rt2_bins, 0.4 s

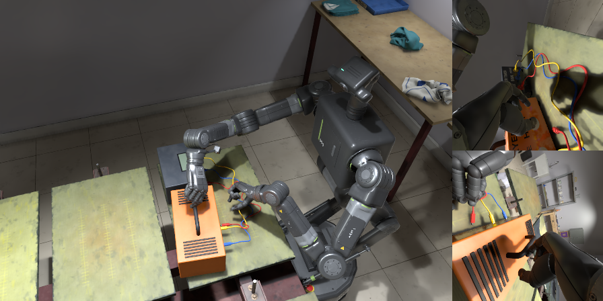R 631 77 177, 52 16 -84, -29 96 1, 16, tips 15 24 124, 14 68 126, 6 43 74, -10 40 66, -21 39 59. L 469 60 79, 68 3 -73, -5 100 0, 14, tips 15 -27 125, 15 -67 126, 6 -44 74, -10 -40 66, -21 -39 60. Base. Camera 712 876 1286, -17 -66 -73, -97 25 1

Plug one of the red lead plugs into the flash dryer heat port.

0 128 128 129 128 128 128 205 128 128 128 128 129 128 128 128 128 128 128 128 128 128 128 128 128 128 128 128 128 218 128 128 128 128 128 128 128 128 128 128 128 128 128 128 128 128 128 128
